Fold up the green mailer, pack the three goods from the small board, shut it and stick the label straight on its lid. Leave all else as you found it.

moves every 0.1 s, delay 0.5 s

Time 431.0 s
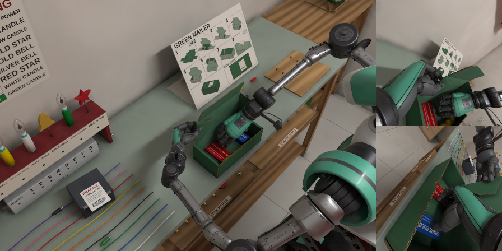C550 R543779461484595528426507433060t513506624i521581625m504581625r487582622l472584609e634694502 L511747448579516559560503420000t516458624i522443625m504444622r488444619l473443609e540743335

R500492501t501500500
R507491506t499496500 Li499515494m499507496
R512495510t498494500e512493507
R515498513
R515500513
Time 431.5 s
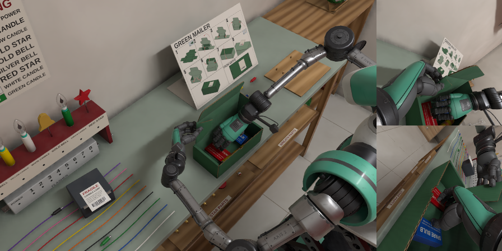C550 R540780457485595528426508433050t515516625i521581625m504581625r487582622l472584609e630696500 L511747448579516559560503420000t515458624i521443624m505444621r488444619l473443609e540743335

R510500509
hold
R500500500
hold
hold
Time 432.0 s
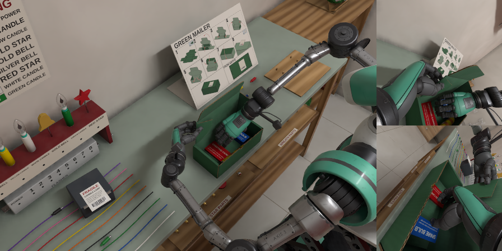C550 R543777461484595527426507433053t516513625i521581625m504581625r487582622l472584609e635693502 L511747449579516559560503420000t515458624i522443625m504444621r488444619l473443609e539743335

hold
R502500503502501501500t500497500i500503500m500502500r500503500l500503500
R505500505503503503500t500492500i500508500m500508500r500508500l500508500
R507500506504504504500i500508500r500508500
R507500506504504504500e506500503
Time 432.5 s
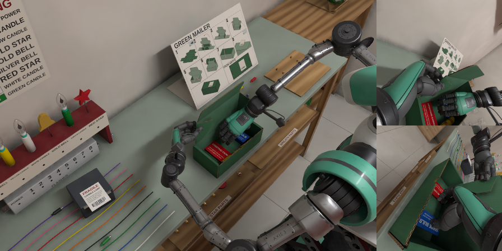C550 R546777463484595527426507433054t515513624i521581625m504581625r487582622l472584609e637693504 L511747449579516559560503420000t515458624i522443625m504444621r488444619l473443609e539743335

R506501506505503503500e506500503
R505501506504503503500e506502503
R503503504503502502500
R502506502
R500508500
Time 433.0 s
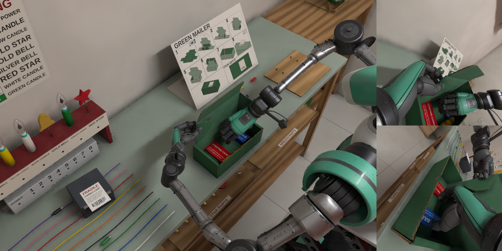C550 R548777465481593532423506436068t515506624i521588625m504588625r487589622l472591609e639693505 L511747449579516559560503420000t515458624i522443625m504444621r488444619l473443609e539743335

R500509500
R499508500
R499508500
R498505498500498500500 Lt502471485i498516493m501508496r501502500
R496502496500495500500
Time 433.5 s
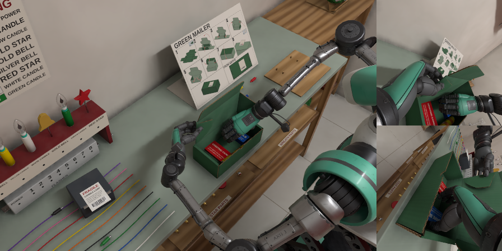C550 R549779467479590537421507439069t515505624i521589625m504589625r487590622l472590609e641695506 L511747449579516559560503420000t515458624i522443625m504444621r488444619l473443609e540743335

R493500495500494501500
R493500494499495501500
R493501494499497501500 Lm500507497
R493500495499498501500
hold
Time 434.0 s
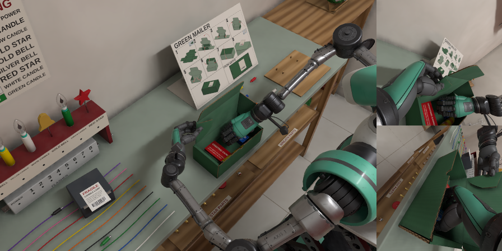C550 R549782467478590537422507438070t515505624i521589625m504589625r487590622l472590609e640697506 L511747449579516559560503420000t515458624i522443625m505444621r488444619l473443609e540743335

hold
hold
R501500501t500503500i500498500m500497500r500497500l500498500
R503500503t500505500i500495500m500495500r500495500l500496500
R504500504t500505500l500496500
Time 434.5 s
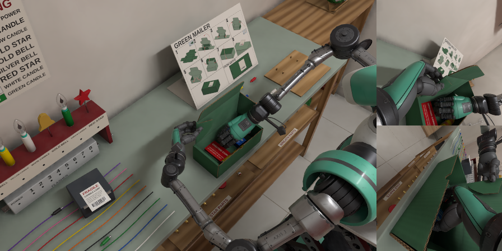C550 R545782464475590534426505433069t515505624i521589625m504589625r487590622l472590609e638697504 L511747449579516559560503420000t516458624i522443625m505444622r489444620l473443609e540743335

R504500504t500505500i500495500m500495500r500495500l499500499
Rt500504500i500495500m500495500r500495500l499502499
R501500501t500504500i500495500m500495500r500495500l499503498
Rt500504500i500495500m500495500r500495500l499508498
Rt500504500i500495500m500495500r500495500
Rt500504500i500495500m500495500r500495500
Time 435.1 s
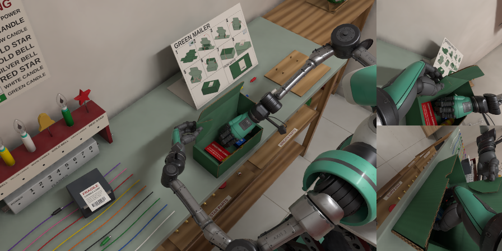C550 R546782465475591534426505433059t515510624i521584625m504584625r487585622l473583611e639697505 L511747448579516559560503420000t516458624i522443625m505444622r489444620l473443609e540743335

Rt500504500i500495500m500495500r500495500
Rt500504500i500495500m500495500r500495500
Rt500504500i500495500m500495500r500495500
Rt500504500i500495500m500495500r500495500
Rt499499500i500497500m500495500r500495500
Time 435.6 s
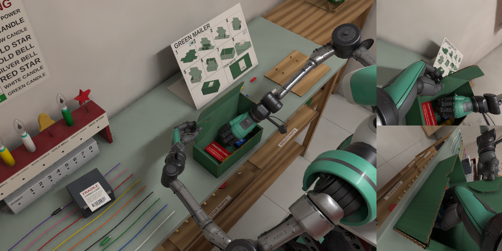C550 R547783465475590534426505433046t515515624i521576625m504576625r487577622l472590609e639697505 L511747449579516559560503420000t516458624i522443625m505444622r489444620l473443609e540743335

Rt500503499m500499499r500495500
R500496500t500510498i500496499m500499499r500496500
R500489500t501517497i500494498m500499499
R500483499500503500500m500497499
R500481497500506501500i500492498m500495499r500498500e502491500
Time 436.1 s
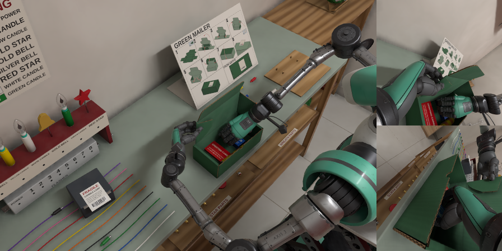C550 R547782465475590534426505433037t515518625i521570626m504570626r487569622l472590609e639697505 L511747449579516559560503420000t516458624i522443625m505443622r489444620l473443609e540743335

R500484496501511501500i499491498r500497499
R500489495501516501500
R499493494501518501500 Lr500503499
R499495494502519502500
R499496495502519502500
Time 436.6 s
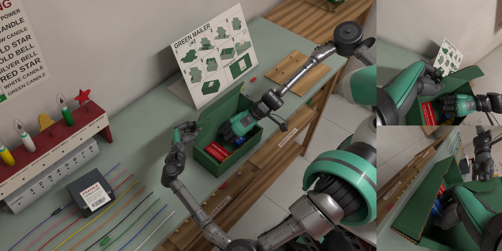C550 R547777465476590535424504436035t515521624i521571625m504571625r487566622l472590609e640694505 L511747449579516559560503420000t516458624i522443625m505444622r489444620l473443609e540743335

R499497496501519503500
R498498497501519503500
R498499497501519502500e483504489
R498499497501519502500
R498499498501519502500
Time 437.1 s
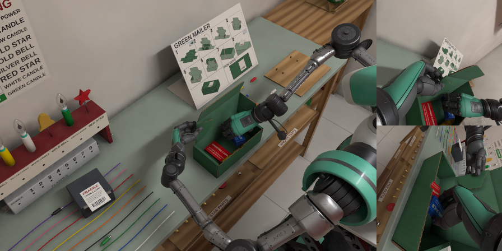C550 R547773463484589543409503459035t516520624i520570625m504570626r487565621l472590609e638696504 L511747449579516559560503420000t516458624i522443625m505444622r489444620l473443609e539743335

R499500498500520502500
R499500499500520502500
R498501500500519502500
R498501500501519502500e484504486
R498501500501519502500
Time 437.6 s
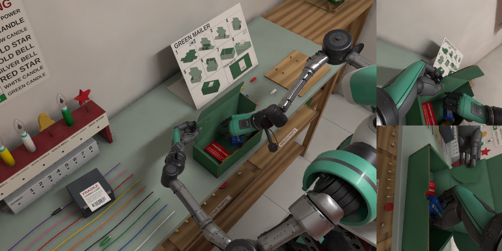C550 R546772462495588547400499491035t516520624i520570625m504570626r487565621l472590609e630699500 L511747449579516559560503420000t516458624i522443625m505444622r489444620l473443609e540743335

R498501501500519502500
R498501501499519503500
R498501502500519503500t499513497
R498502502500519502500
R498503503499519502500
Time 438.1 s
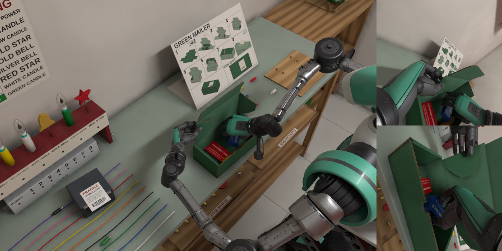C550 R546772461508588547403495525035t516520624i520570625m504570626r487565621l472590609e623703494 L511747449579516559560503420000t516458624i522443625m505444622r489444620l473443609e540743335

R499502503499519503500
R499502503500519503500e493515488
R499502502500515502500
hold
R500500501500502500500
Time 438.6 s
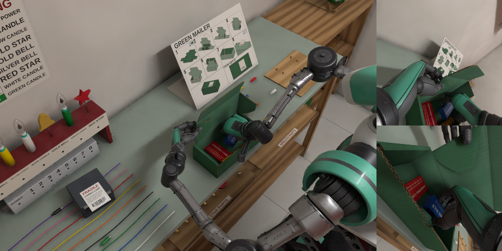C550 R546773462519589542418491556035t515520624i520570625m504570625r487565621l472590609e616707487 L511747449579516559560503420000t516458624i522443625m505444622r489444620l473443609e539743335

hold
hold
R499506500e502512500
R499512500e503520499 Lm500506497r500504498
R500516501e503521499
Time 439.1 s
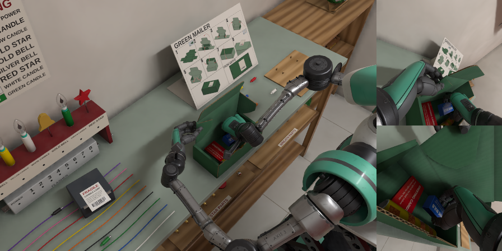C550 R545774463524590535433489574035t515520624i520570625m504570625r487565621l472590609e613713482 L511747449579516559560503420000t516458624i522443625m505444622r489444620l473443609e540743335

R500514501e503516498
R500512501e503513498
R500509500e502510498
Re501507499
hold
hold
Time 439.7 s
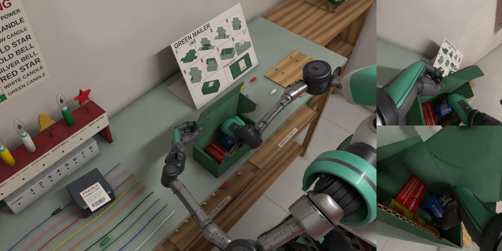C550 R545778463525590535433489574035t515520624i520570625m504570625r487565621l472590609e614719482 L511747449579516559560503420000t516458624i522443625m505443622r488445619l473443609e539743335

Rt500510499i500494499r500499500
R500501501t500503500i500498500m500499500
Rt500499500i500501500m500501500r500501500e502506500
Rt500499500i500501500m500502500r500502500l500501499
Rt500498500i500502500m500502500r500503500l500502499
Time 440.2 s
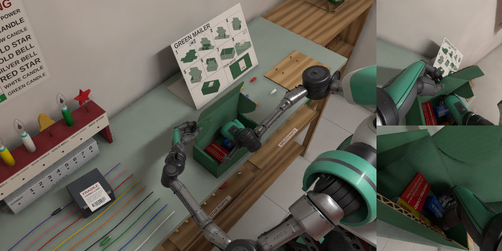C550 R545781463525590536433489574035t515520624i520570625m504570626r487566621l472590609e615723481 L511747449579516559560503420000t516458624i522443625m505443622r488445619l473443609e540743335

Rt500497500i500502500m500503500r500503500l500503499
Ri500502500l500502499
Rt500496500m500503500
Rm500504500r500501500l500499500
Rt500495500m500504499l500498501
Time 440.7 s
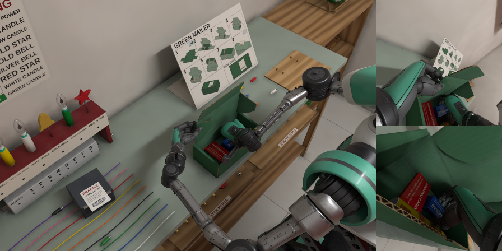C550 R545781463524590535433489574037t515519624i521572626m504571626r487567621l472590609e615725481 L511747448579516559560503420000t515458624i522443625m505443622r488444619l473443609e540743335

Rt500494500l500497501
Rm500504499l500496501
Rt500493500m500505500l500498500
Rl500497500
Rt501492499l499499500
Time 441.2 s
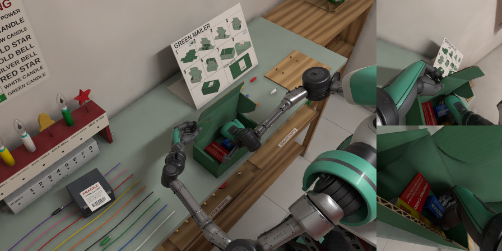C550 R545781463525590535434489574039t515519624i521574626m504572626r487570621l472591608e615725481 L511747449579516559560503420000t515458624i522443625m505443622r488444619l473443609e540743335

Rm499506500l500495500
Rt501491500l500494500
hold
R500498500t501490501m499506501l500497500
R500489499t501490501e500501500
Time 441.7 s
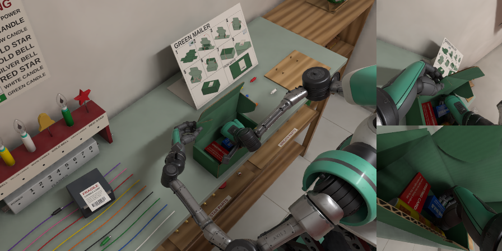C550 R545781463525590535434489574040t515519624i521574626m504573625r487570621l472585609e615725481 L511747449579516559560504420000t515458624i522443625m505443622r488444619l473443609e540743335

R499479497499500500500t500490500
R496476492495500500500t500495500m500504500
R494479488490500501500t500497500e497490501
R492487485485501501500t500505500m501500500e499493501
R491493484481501500500t500508500i500502500r500503500e500495502
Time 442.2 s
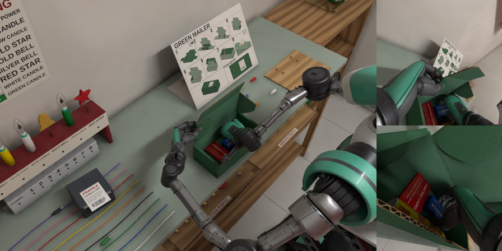C550 R545781463525590535433489574041t515517624i521574626m504574625r487570621l472579609e615725481 L511747449579516559560504420000t515458624i522443625m505443622r488444619l473443609e540743335

R491497483480501500500m500498500r500507500e500501501
R491499483480501500500e501505500
R490501485480501500500m500498500
R490503488480501500500
R490505489480501499500
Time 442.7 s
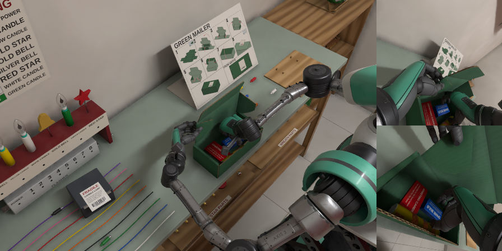C550 R542772456524595517434503575048t515514624i521574626m504578626r487570621l472579609e615722482 L511747448579516559560503420000t515458624i522443625m505443622r488444619l473443609e540743335

R491505491482502499500e502505500
R494503494488501500500e501500501
hold
hold
R500500500
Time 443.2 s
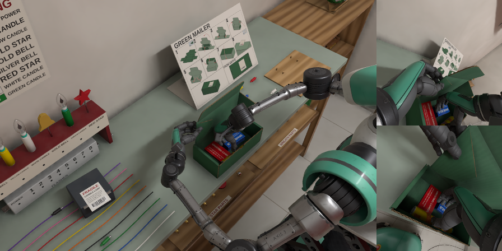C550 R537773448526595483436530570044t515517624i521576626m504576626r487577621l472579609e616726481 L511747448579516559560503420000t515458624i522443625m505443622r488444619l473443609e540743335

hold
hold
R501502499499500499500t500502501i500497500m500496500r500497500l501498500
R503503497t500504501i500494500m500494500r500495500l501496500
R503504496499500499500t500505501
R503503496499500499500t500505500i500496500m500496500r500495500l500496500
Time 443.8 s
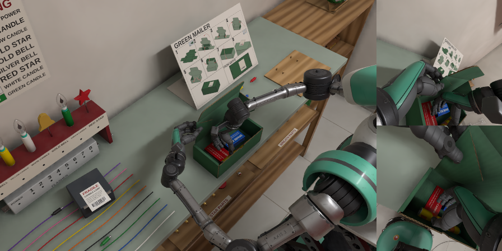C550 R536774446525593473436537567044t515517624i521576626m504576626r487577621l472579609e616726482 L511747448579516559560503420000t515458624i522443625m505443622r488444619l473443609e540743335

R503504497t500504499i500497499m500498499l500496500
R503504497499499499500t500511498i500494499m500496499
R502505498t500501500i501500500m500500499
R501506499m500501500
R501507500
R500506501i500501500
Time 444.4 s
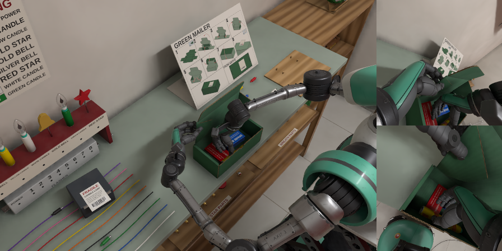C550 R537775444527592471437539567033t515522625i521570626m504570626r487572621l473575609e616727481 L511747448579516559560503420000t515458624i522443625m505443622r488444619l473443609e540743335

R499504501504500503500t500498500
R498501502508500507500 Lt503471485
R498500503511500510500
R497499504511501510500
R497497504511500510500t500503500
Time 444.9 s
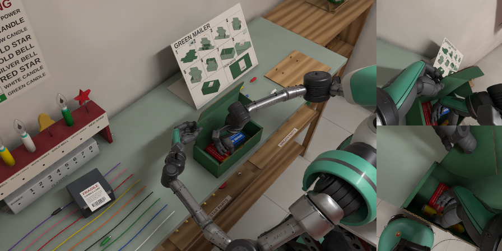C550 R538777443528592471436540566029t515525624i521569625m504569625r487570621l473572610e617728481 L511747448579516559560503420000t515458624i522443625m505443622r488444619l473443609e540743335

R496497505511500511500t500505500
R497499504511500511500t500507499
R497500505512501511500t500509499e501496503
R497502505512501511500t501511499e500496503
R497503505512500510500t501513498
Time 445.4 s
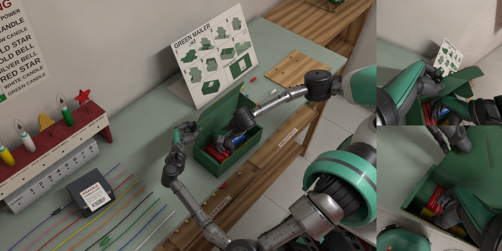C550 R536777445517597482433525570034t515520625i521569625m504569625r487570621l473572610e618728483 L511747448579516559560503420000t516458624i522443625m505443622r488444619l473443609e540743335

R499506504508500506500t501511499
Rt500503500
Rt500498500
Rt500495501
Rt500494501
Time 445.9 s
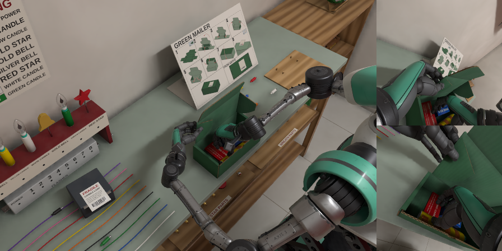C550 R534774447498600500431498572034t514520625i521569625m504569625r487570621l473572610e618725484 L511747448579516559560504420000t516458624i522443625m505443622r488444619l473443609e540743335

hold
R500494500t500497500
R501485501
R506479504499500499500
R512479508498500498500
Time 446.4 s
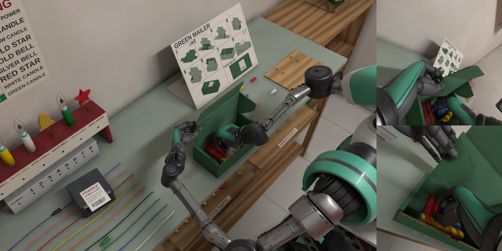C550 R534775448493599507431490572026t515529624i521569625m504569625r487570621l473572610e618726485 L511747448579516559560503420000t516458624i522443625m505443622r488445619l473443609e539743335

R519482512
R524485515499500499500e518493521
R526486517499500499500
R526487517498500498500
R519491512
